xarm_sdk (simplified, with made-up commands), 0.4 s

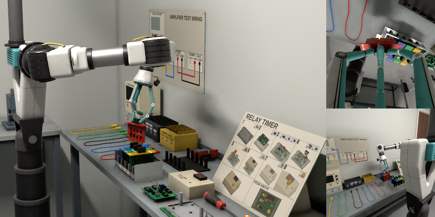R 417 -86 186, -30 -10 -95, -13 -98 15, 40, tips 0 -24 201, 20 13 200, 27 -16 165. Base. Camera -434 -2036 676, 44 87 -21, 89 -45 0
arm.set_servo_cartesian([416.5, -85.8, 185.6, 171.1, 16.5, -10.1])
arm.set_gripper_position(193)
arm.move_thumb(0.0, -23.8, 200.6)
arm.move_index(20.1, 13.0, 200.2)
arm.move_middle(26.6, -15.6, 165.3)
base.move(0.0, 0.0, 0.0)

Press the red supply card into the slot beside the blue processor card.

arm.set_servo_cartesian([393.5, -108.5, 190.7, 171.7, 16.1, 28.9])
arm.set_gripper_position(173)
arm.move_thumb(0.0, -21.4, 199.3)
arm.move_index(17.0, 10.2, 199.3)
arm.move_middle(26.5, -15.7, 165.2)
base.move(-0.2, 0.2, 0.0)
